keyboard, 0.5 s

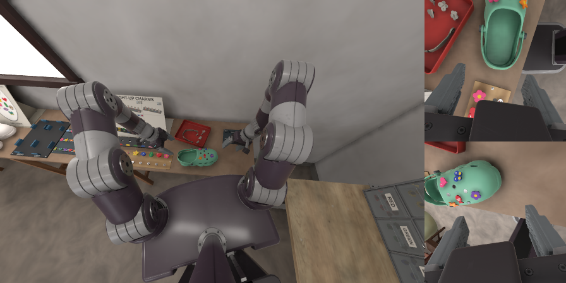R 105 709 358, -47 88 -2, 88 47 2, 80. L -229 696 358, 43 90 2, 5 0 -100, 80. Base. Head -13 61. Camera 893, 0 87 48, 100 0 0

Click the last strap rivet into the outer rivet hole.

esc
